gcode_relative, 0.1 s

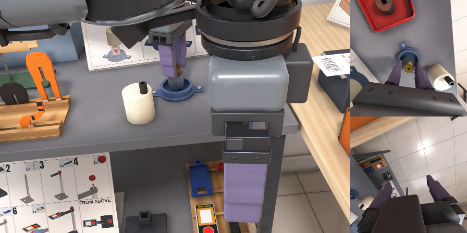R 518 -129 179, 0 0 -100, 0 -100 0, 94. L 400 268 66, 0 0 -100, -35 -94 0, 35. Base. Camera 503 -359 409, -14 79 -60, 99 12 -8

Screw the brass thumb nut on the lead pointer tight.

T2 G91 G1 X-0.2 Y-0.4 Z0.0 A0.0 B-0.1 C-0.2 S0.1
